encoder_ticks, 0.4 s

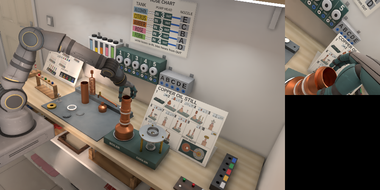R joints 14 21 -36 98 48 41 -60, 459 -295 1040, 0 0 -100, 97 -26 -1, 56, tips 13 5 105, 20 73 106, 5 74 106. Torso joints 572. Base. Camera -276 -867 1590, 73 48 -49, 59 -81 9
2205,2287,1642,3161,2594,2510,1367,56,13,5,105,20,73,106,5,74,106,572,0,0,2048

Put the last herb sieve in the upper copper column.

2184,2263,1628,3137,2549,2545,1409,37,13,14,105,20,62,106,5,62,106,572,0,0,2048
